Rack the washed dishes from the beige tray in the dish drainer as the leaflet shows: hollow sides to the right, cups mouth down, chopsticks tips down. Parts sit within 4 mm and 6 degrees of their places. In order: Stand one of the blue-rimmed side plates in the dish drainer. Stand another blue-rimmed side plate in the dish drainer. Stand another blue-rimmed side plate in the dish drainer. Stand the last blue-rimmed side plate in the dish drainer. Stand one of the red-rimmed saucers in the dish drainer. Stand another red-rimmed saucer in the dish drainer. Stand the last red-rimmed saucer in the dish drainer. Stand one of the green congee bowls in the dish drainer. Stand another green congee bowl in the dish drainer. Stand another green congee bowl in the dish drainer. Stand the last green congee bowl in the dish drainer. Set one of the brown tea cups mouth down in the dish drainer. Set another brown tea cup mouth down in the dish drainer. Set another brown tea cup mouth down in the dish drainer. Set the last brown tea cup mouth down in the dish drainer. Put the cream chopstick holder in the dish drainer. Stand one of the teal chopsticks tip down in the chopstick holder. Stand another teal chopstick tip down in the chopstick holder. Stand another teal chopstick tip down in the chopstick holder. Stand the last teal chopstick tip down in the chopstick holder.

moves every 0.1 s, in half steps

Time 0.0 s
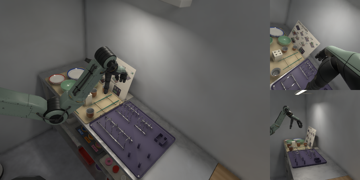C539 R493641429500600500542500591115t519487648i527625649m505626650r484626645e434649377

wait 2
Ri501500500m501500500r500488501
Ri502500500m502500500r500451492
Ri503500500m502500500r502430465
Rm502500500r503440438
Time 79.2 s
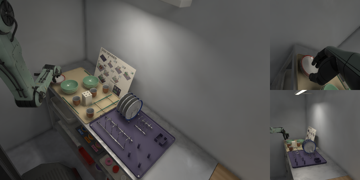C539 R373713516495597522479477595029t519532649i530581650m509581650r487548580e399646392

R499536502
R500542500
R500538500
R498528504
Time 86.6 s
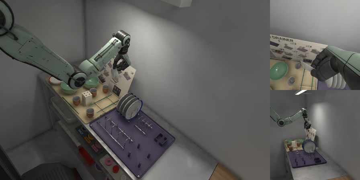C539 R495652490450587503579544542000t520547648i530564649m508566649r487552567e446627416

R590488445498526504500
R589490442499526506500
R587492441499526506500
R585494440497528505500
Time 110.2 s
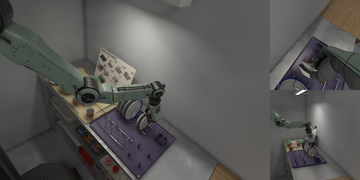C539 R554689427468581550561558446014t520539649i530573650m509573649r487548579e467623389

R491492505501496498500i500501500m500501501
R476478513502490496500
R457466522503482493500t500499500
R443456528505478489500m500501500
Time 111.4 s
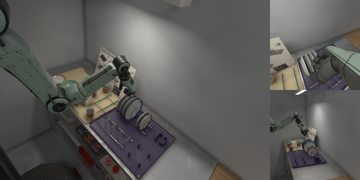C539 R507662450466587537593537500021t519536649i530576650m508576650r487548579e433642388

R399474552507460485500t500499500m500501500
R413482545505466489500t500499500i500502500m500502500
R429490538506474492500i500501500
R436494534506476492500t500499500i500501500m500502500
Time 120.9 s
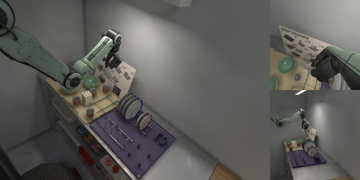C539 R481654496454589496572539557000t519547647i530565650m508566649r487552568e438630417

R590472449497530505500
R588472448497530505500
R585476445497532507500
R586478443497534507500
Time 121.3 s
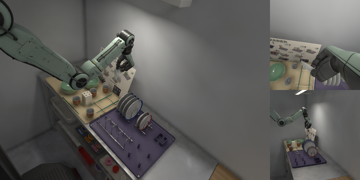C539 R500648484450586506581545538000t519547647i530565650m508566649r487552568e448626415

R583484439497532507500
R582486437498532508500
R581490434499534506500
R580492432497534505500
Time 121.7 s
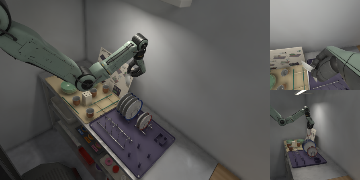C539 R519645471448583519585550515000t519547647i530565650m508565649r487552568e458623409

R578498428497534507500
R573504428497534507500
R563508436497530505500
R550510444497526505500
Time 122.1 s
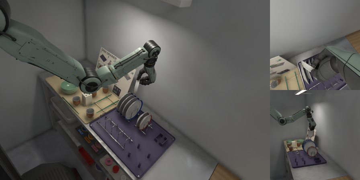C539 R534647456449580530583556494000t519547647i530565650m508565649r487552568e466619403

R544512448498524504500
R545516446498524504500
R550524435497528505500t500508498i499493497m500495498
R555532424498532508500
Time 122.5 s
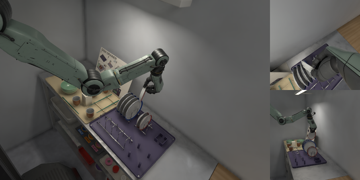C539 R545651443452578540577559476000t519546647i530564650m508565649r487552568e471617397

R553538423499532506500
R548540425497530505500
R537542434497528505500t501510497
R531538444498524504500
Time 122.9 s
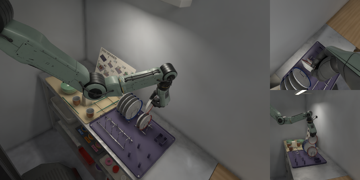C539 R556660428457576549566563460000t519546648i530564649m508565649r487552568e475615389

R523530456496518503500
R517522468497514501500
R509512486
R502502496
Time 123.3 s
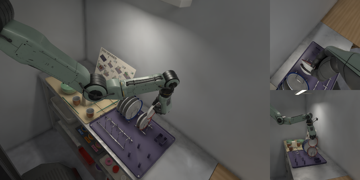C539 R559665422461576552562564454000t519546648i530564649m508565649r487552568e476615386

hold
hold
R497512501498502499500
R497524501498506499500
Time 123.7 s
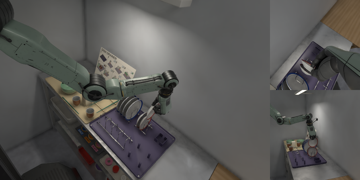C539 R559666422462577552561563452000t519546648i530564649m508565649r487552568e476615386

R496530503499506497500
R495530502497506496500
R495532502497506496500
R497530501499504497500
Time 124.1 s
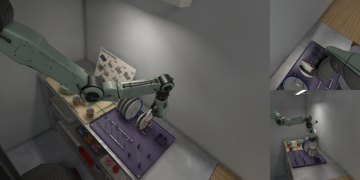C539 R558673423466578552561561449000t519546648i530564649m508565649r487552568e473618387

R498534499
R500538500
R500540500
R501540498
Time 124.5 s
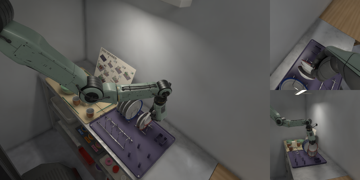C539 R558682423466578552560561449000t519546648i530564649m508565649r487552568e472619387

R502546496
R504550495
R504550497
R501546498
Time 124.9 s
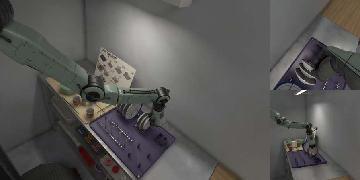C539 R559694422465578552560561449000t519546648i530564649m508565649r487552568e474617387

R500536500
R500524500
R500512500
hold
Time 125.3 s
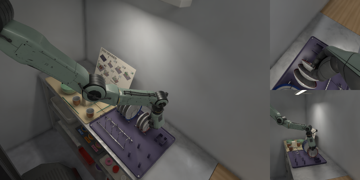C539 R559698422466578552561561449000t519546648i530564649m508565649r487552568e475616387

hold
Rt501508497i499495498m500496498
Rt500503499i500498499m500499499
Rt500499500i500501500m500501500
hold
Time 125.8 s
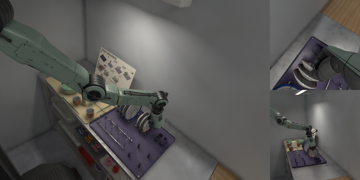C539 R559698422466578552561561449002t519545648i530565650m508567649r487552568e475616387

Rt500499500i500501500m500501500
R501500498t500499500i500501500m500501500
Rt500497500i500503500m500503500
Rm500502500
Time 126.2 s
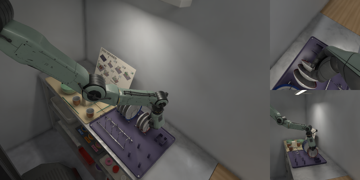C539 R559698422466578552561561449006t519543648i530567649m508569649r487552568e475616387

hold
Ri500503500m500502500r500498504
Rt501499500i500504500m500503500r500497507
R499496502r500497508
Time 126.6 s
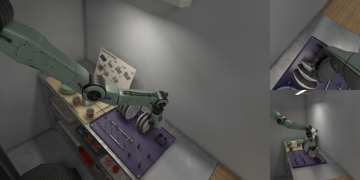C539 R559698422466578552561561449011t519541648i530571649m508571649r487550573e475616387

R499490502t500498501i501503501m500502501r500499506
R498478499t500498501r500499505
R498466499m500501500
R500462500
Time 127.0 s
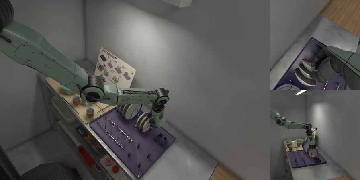C539 R559692422466578552561560448015t519539649i531573650m508573650r487548579e473618386

R499466502r500500501
R499480502
hold
hold
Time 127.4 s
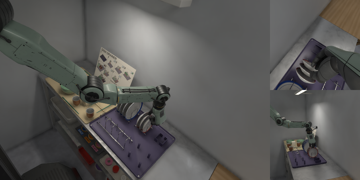C539 R559689422466578552561561448015t519539649i531573650m508573650r487548580e473618386

hold
R481488507499494497500
R460476515499488493500t500499500i500501500m500501500
R444472520500484491500
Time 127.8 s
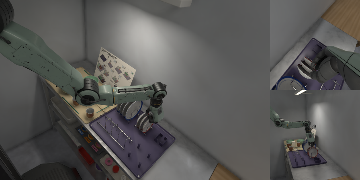C539 R553686424466580550566558452016t519539649i531574650m508574650r487548580e468623387

R436470523501480489500
R430470527499478488500m500501500
R423474533500474487500
R413476539500470487500t500501500m500499500
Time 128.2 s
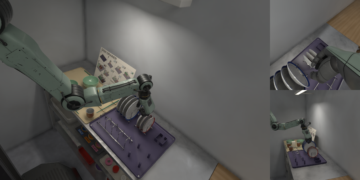C539 R537680430467584543579549464017t519538649i531574650m508575650r487548580e452634387

R406480545500470485500t500499500i500501500m500501500
R406486547500470485500t501500500i500499500m500499500
R405494548500468485500t500498500i500501500m500502500
R405500553500468485500t500501500i500499500m500499500
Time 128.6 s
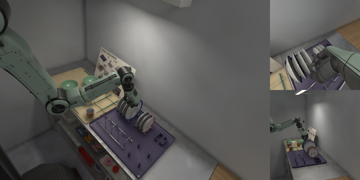C539 R516677440469589535591538484018t519537649i531574650m508575650r487548580e434642386

R400508559499466484500t500498500i500502500m500502500
R394514566499464482500t500501500i500500499m500499500
R394520567499464482500t500498500i500503500m500503500
R397524569499464482500t500501500i499500500m500499500
